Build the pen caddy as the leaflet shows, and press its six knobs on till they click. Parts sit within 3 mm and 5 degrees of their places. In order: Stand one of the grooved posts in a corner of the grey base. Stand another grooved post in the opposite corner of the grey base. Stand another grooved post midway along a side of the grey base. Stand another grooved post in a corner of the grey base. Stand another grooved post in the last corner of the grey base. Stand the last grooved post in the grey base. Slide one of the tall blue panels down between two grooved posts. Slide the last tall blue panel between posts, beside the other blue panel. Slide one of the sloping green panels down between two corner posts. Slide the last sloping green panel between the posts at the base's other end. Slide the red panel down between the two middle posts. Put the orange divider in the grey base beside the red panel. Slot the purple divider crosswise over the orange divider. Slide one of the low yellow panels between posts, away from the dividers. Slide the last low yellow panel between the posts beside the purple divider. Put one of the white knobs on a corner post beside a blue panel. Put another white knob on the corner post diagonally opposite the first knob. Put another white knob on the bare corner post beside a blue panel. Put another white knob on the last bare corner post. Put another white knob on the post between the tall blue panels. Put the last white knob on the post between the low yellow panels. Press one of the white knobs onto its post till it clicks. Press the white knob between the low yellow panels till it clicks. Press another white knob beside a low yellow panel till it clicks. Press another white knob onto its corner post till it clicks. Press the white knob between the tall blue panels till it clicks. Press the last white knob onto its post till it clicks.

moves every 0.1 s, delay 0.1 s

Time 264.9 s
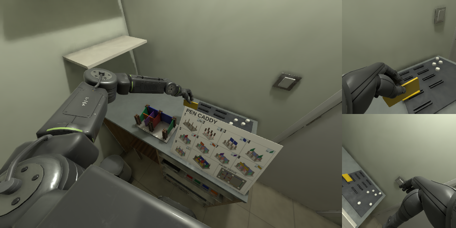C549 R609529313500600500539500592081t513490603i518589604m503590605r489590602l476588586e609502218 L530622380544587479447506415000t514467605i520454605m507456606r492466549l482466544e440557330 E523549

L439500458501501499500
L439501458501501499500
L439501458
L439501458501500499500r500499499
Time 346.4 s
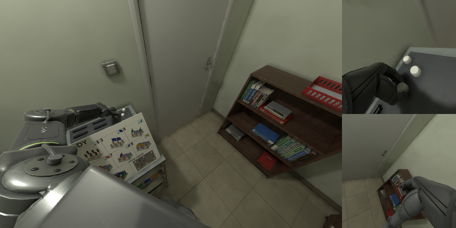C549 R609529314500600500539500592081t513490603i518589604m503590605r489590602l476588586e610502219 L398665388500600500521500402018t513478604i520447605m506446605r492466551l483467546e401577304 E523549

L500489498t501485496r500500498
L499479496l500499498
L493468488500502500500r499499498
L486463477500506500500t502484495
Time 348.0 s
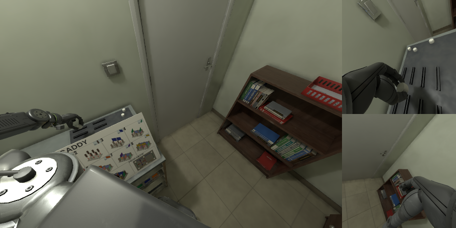C548 R609529314500600500539500592081t513490603i518589604m503590605r489590602l476588586e610502219 L368636344499600500481500402018t512477604i520447606m505447605r491464547l482465543e379550263 E523549

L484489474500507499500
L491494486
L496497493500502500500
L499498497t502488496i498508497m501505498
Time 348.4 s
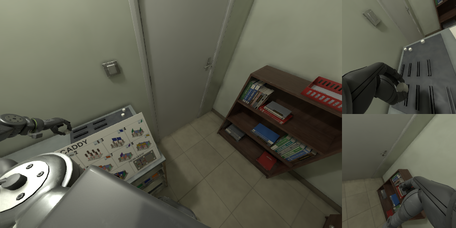C548 R609529314500600500539500592081t513490603i518589604m503590605r489590602l476588586e610502219 L361632334500600500471500404017t512477604i521448606m504447605r491464547l482465543e379552253 E523549

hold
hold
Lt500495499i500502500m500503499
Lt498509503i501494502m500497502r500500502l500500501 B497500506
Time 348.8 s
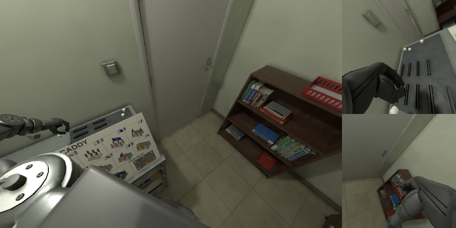C548 R609529314500600500539500592081t513490603i518589604m503590605r489590602l476588586e610502219 L361631334499600500470500405001t514467601i519455603m505451603r491464547l482465543e379552253 E523549

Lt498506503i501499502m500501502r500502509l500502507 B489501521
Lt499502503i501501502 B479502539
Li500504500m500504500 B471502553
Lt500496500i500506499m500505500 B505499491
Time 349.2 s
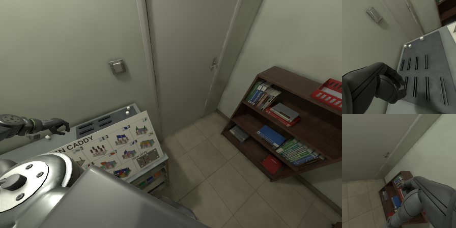C549 R609530313499600499539501592081t513490603i518589604m503590605r489590602l476588586e609502217 L360631333499600500470499405008t513472604i520453606m505451605r492466553l482467548e377552250 E523549

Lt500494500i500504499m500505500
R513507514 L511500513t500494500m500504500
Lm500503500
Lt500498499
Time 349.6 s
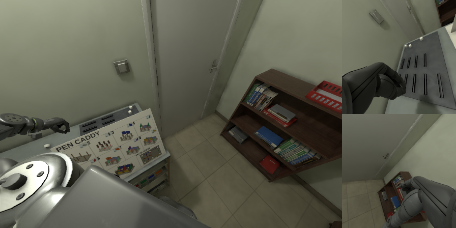C548 R611529316500600500539500592081t513490603i518589604m503590605r490590602l476588586e611503224 L362631336500600500470500404000t513467605i520458605m505457605r492466556l482467550e380552257 E523549

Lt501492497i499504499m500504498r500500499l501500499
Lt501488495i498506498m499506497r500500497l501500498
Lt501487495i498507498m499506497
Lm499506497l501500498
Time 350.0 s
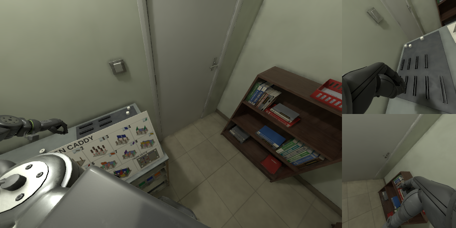C548 R609528313500600500539499592081t513489603i518589604m503590605r490590602l476588586e611502218 L361631333500600501470501404000t513464604i520458605m505458605r492466555l482467549e379552252 E523549

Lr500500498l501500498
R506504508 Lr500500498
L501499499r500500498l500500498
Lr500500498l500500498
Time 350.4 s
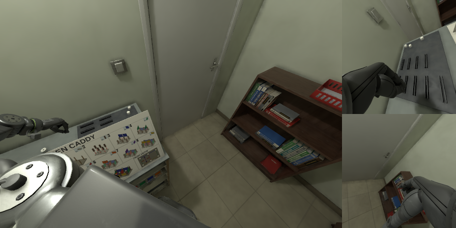C549 R610530314500600499539501592081t513489603i518589604m503590605r490590602l476588586e610502218 L361632333499600500470500405000t512464604i520459605m505459605r492466552l483467547e378552252 E523549

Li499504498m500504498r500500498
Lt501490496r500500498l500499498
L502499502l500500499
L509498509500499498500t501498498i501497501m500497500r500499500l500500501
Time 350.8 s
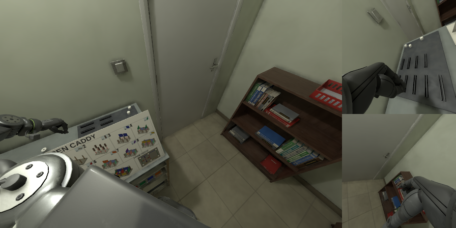C548 R609529314500600500539500592081t513489603i518589604m503590605r490590602l476588586e611502220 L361631334499600501470500405000t512464604i520460605m505459605r492467550l482467545e379552254 E523549

L516495515499498495500t500512500i502484502m500485501r500500502l500500503
L527492524499496491500t500522501i502476502m500479501r500499504l500500503
L536488533499494488500t500522501i501478501m500479501r500500504l500500505
L543487540499493486500i499485499r500500503
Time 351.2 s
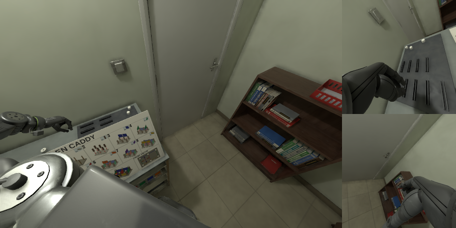C549 R609529314500600500539500592081t513490603i518589604m503590605r490590602l476588586e610502219 L365630337504600500472501404011t512472604i522449607m505447605r492466551l482467546e379552255 E523549

R501499498 L547486544499493485500t500506500l500501502
L549486546499493484500r500500502l500500501
L550485546499492484500t501500500i499500499m500500499
L550485546499492483500t500499500
